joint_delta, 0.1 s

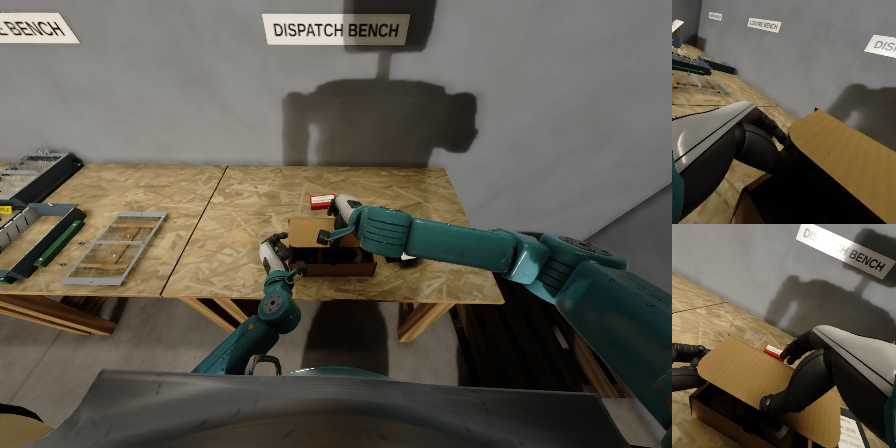R joints 57 24 -79 117 15 -76 91, 436 25 211, 14 35 -93, 98 6 17, 66, tips 15 6 124, 21 87 126, 4 87 125. L joints -5 14 -37 107 -64 -58 148, 452 144 131, 86 -34 -38, -41 -91 -10, 0, tips 18 -38 123, 19 -55 124, 6 -45 62. Torso joints 491. Base. Head 2 51. Camera 98 3 642, 63 3 -78, 4 -100 0

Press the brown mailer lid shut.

R487500491483475521504499i500500500m500500500 L501502501499509503494500t500501500i500498500
